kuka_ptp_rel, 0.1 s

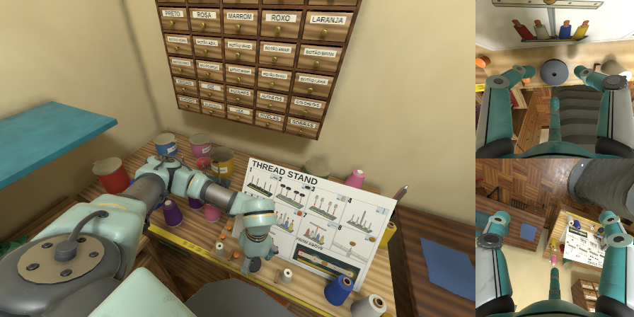R joints 155 56 -114 103 -110 149 77, 336 -339 1405, 0 0 -100, 0 100 0, 142, tips 0 -82 147, 71 41 147, -71 41 147. L joints 57 41 -87 124 -155 107 -6, 350 163 895, 0 0 -100, 58 -82 0, 70, tips 0 43 147, 37 -21 147, -37 -22 147. Torso joints 491. Base. Camera 95 47 1536, 63 43 -65, 57 -82 0

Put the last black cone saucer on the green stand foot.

L: PTP_REL {A1 -0.29, A2 0.03, A3 -0.08, A4 -0.23, A5 -0.17, A6 -0.32, A7 -0.02}
L: GRIP(70.1)
